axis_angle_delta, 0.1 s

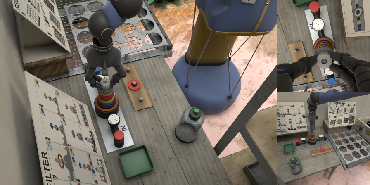R 666 -765 199, 0 0 -100, 0 -100 0, 27, tips 0 -26 176, 15 23 177, -15 24 177. Base. Camera 1248 -737 981, -56 9 -82, 7 100 7

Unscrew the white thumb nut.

position: 0.0 -0.1 0.0; rotation: 0.01 0.03 1.00 2.3; gripper: 1.2; thumb: 0.0 1.3 -0.4; index: 0.0 -0.6 -0.1; middle: 0.0 -0.8 -0.2
base: 0.0 0.0 0.0
